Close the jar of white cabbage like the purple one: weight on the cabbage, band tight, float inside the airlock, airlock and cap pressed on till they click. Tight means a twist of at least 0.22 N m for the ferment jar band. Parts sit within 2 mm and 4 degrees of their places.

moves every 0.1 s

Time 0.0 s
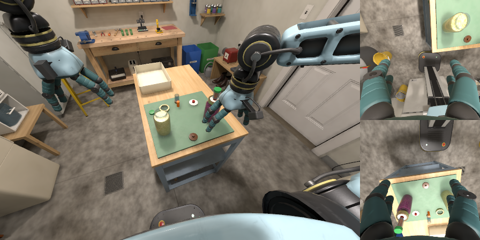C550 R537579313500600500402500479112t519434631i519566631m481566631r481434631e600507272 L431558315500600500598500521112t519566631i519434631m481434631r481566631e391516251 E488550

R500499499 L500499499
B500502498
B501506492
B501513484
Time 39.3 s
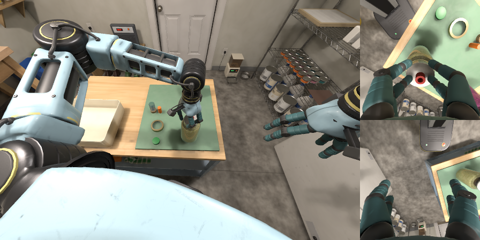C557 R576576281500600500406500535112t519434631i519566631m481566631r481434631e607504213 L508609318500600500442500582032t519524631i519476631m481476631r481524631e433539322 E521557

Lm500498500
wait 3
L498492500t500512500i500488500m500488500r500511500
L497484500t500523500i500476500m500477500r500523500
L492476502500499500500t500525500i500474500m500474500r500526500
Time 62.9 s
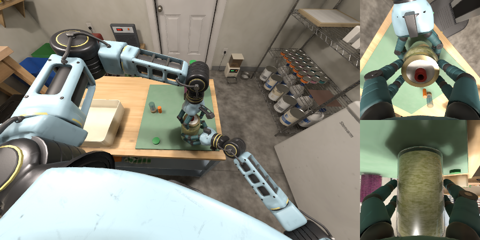C557 R513637320432545557436500423087t519449631i519552632m481553632r481448632e586612220 L512613321500600501424501435065t519541631i519460631m481461631r481540631e437544324 E521557

R499500499t500486500i500512500m500512500r500487500 Lt500512500i500487500m500487500r500512500
Rt500485499i500514499m500514499r500487499 Lt500514500i500485500m500484500r500516500
Rt500490499i500510499m500510499r500490499 Lt500508500i500490500m500489500r500511500
Rt500497500i500504499m500504499 Lm500496500r500504500
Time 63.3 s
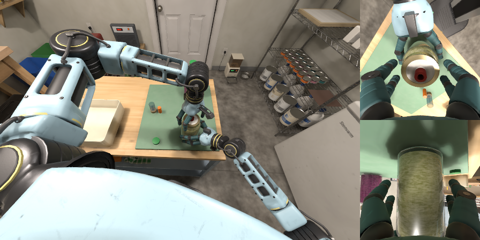C558 R513637320432545557436500423112t519435631i519565631m481566631r481436631e586612220 L512613321500600501424501435090t519554631i519447631m481447631r481553631e436544323 E521557

hold
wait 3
R500499498
hold
hold
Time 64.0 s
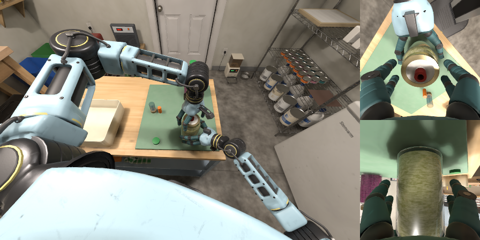C558 R513637319432545557436500423112t519434631i519566631m481566631r481434631e586612220 L512613321500600501424501435091t519554631i519447631m481447631r481554631e436544324 E521557

hold
R505496494 L500492499499500501500t499497501i500501500m500502500r500498500
R512492489 L500484499t499487501i500511500m500511500r500489500
R521485481 L499473500t500488500m500511500r500489500
R529480474 L497467502500499500500t500490500i500511500m500511500r500489500
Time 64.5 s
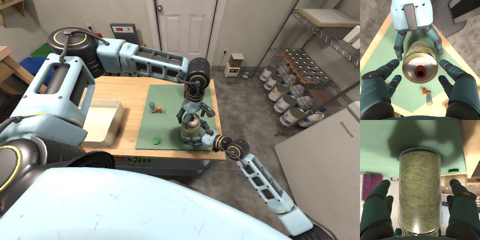C558 R516635317432545557436500424112t519434631i519566631m481566631r481434631e589611217 L512609321500600500424499435073t518544632i519454631m481454631r481546631e436543323 E521557

R536475468 L492467505500497500500t500489500i500511500m500511500r500489500
R539473463 L487473509500496500500t500488500i500511500m500511500r500489500
R533476465 L480484514500493500500t500494500i500511500m500511500r500489500
R524481469 L474495519500491501500t500495500i500505500m500505500r500495500
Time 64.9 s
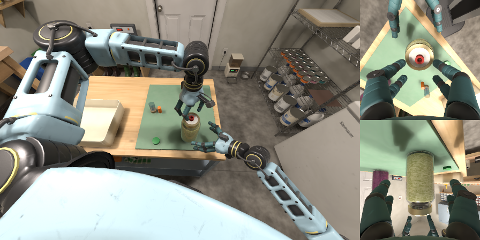C557 R528627307432545558435500424112t519434631i519566631m481566631r481434631e600603207 L508600324500600500426500432049t519532632i519466632m481466631r481534631e432540322 E521557

R512488480 L467506524500488501500i500505500m500505500r500495500
R505494489 L461516529500485500500t500491498i500512498m500512498r500488498
L456524533500483500500t500498499i500502499m500502499r500498499e465511490
L452529536500481500500t500501500m500499500e464512488
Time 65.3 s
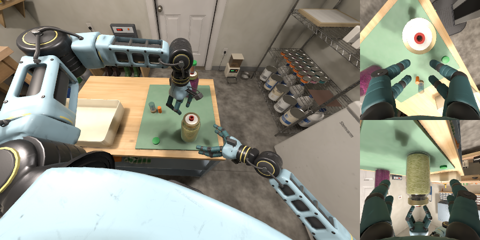C557 R531625302432545558435500424112t519434631i519566631m481566631r481434631e604599203 L499603331500600499435499424036t519526631i519474631m481474631r481526631e422542320 E521557

L450532537501480501500e466512487
L449533537501479501500e470512487
L449533538501479501500t500501500
L449533538501479500500
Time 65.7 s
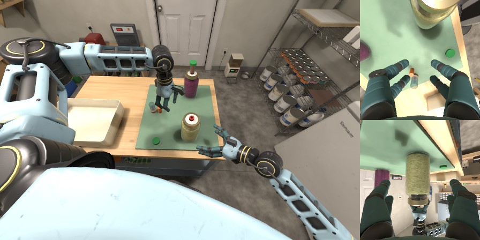C557 R531624302432545557436500423112t519434631i519566631m481566631r481434631e604599203 L482614344500600499456499410041t519529631i519471631m481471631r481529631e413546316 E521557

L449533538501480500500
L449533537501480500500
L452531535501483501500
L457528531501486501500
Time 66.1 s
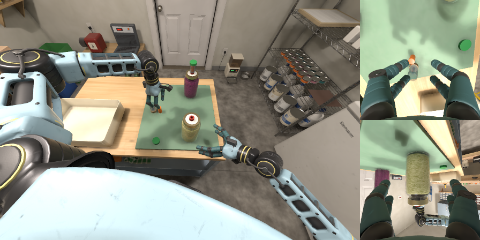C557 R531624302432545557436500423112t519434631i519566631m481566631r481434631e604599202 L467624356500600499476499403042t519529631i519471631m481471631r481529631e407550313 E521557

L465522526
L474517519
L484510511
hold
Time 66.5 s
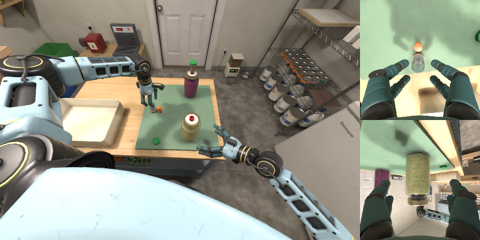C558 R531624302432545557436500423112t519434631i519566631m481566631r481434631e604599202 L457631363500600499483499402042t519529631i519471631m481471631r481529631e406552312 E521557

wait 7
L501499499
hold
hold
hold
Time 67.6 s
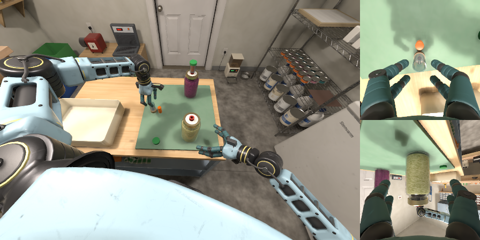C557 R531624302432545557436500423112t519434631i519566631m481566631r481434631e604599202 L457631364499600500483500402042t519529631i519471631m481471631r481529631e406552312 E521557

L501508500
L501517500500499499500
L501527500
L501532499
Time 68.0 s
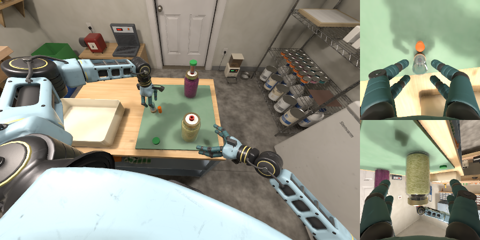C557 R531624302432545557436500423112t519434631i519566631m481566631r481434631e604599203 L457635364500600500483500401042t519529631i519471631m481471631r481529631e407554312 E521557

L500530499500500500500
L500524499
L500515499
hold
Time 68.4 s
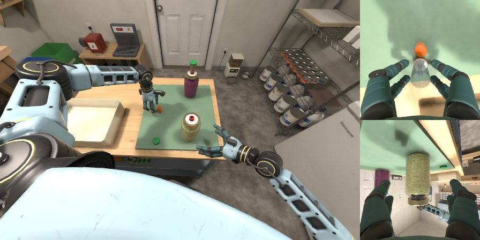C558 R531624302432545557436500423112t519434631i519566631m481566631r481434631e604599202 L457643364500600499483499401042t519529631i519471631m481471631r481529631e409557313 E521557

hold
hold
hold
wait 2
Lt500488500i500511501m500512500r500489501
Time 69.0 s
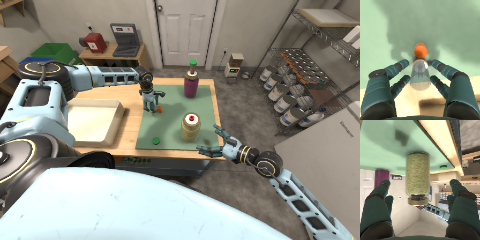C558 R531624302432545557436500423112t519434631i519566631m481566631r481434631e604599202 L457644364500600499483499401041t519529631i519471631m481471631r481529631e409557314 E521557

hold
Lt500488500i500512500m500512500r500489500
Lt500495500i500512500m500511500r500488500
L500500498t500495500i500506500m500506500r500494500
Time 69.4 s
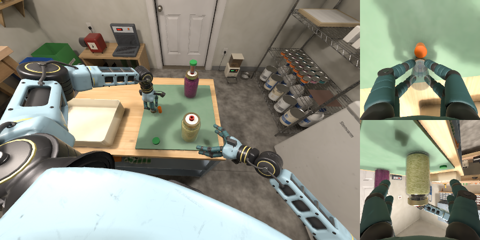C558 R531624302432545557436500423112t519434631i519566631m481566631r481434631e604599202 L457644364500600499483499401014t519515631i519485631m481485632r481516631e409557314 E521557

Lt500495500i500505500m500505500r500495500
Lt500497499i500504498m500504498r500496498
L500500499t500496498i500509496m500510496r500491496
Lt500496498i500510496m500511495r500491496
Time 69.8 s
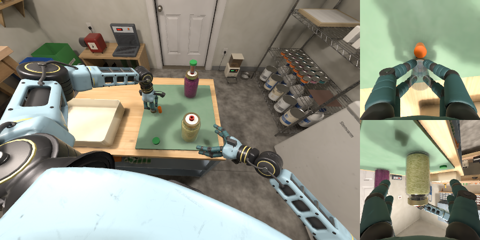C558 R531624302432545557436500423112t519434631i519566631m481566631r481434631e604599202 L457644364500600500483500401010t519513631i519487631m481487631r481514631e409557314 E521557

Lt500496498m500510496
Li500508497
Lm500508497
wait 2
L500495499
L500488499e499492500
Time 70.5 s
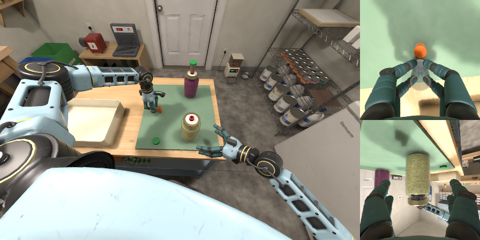C558 R531624302432545557436500423112t519434631i519566631m481566631r481434631e604599202 L457644364500600499483499401009t519513630i519487631m481487631r481514631e409557314 E521557

L500480499
L500473498
L503466497
L507458494
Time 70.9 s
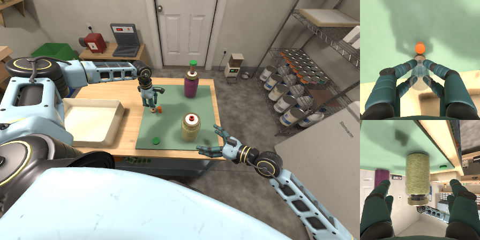C558 R531625302432545557436500423112t519434631i519566631m481566631r481434631e604599202 L457636364500600500483500401009t519513630i519487631m481487631r481514631e407554313 E521557

L514454488
L521452482t500495498i500509496m500510496r500490496
L530454475t500494498i500510496m500511496r500489496
L538456469i500511495m500512495r500487495
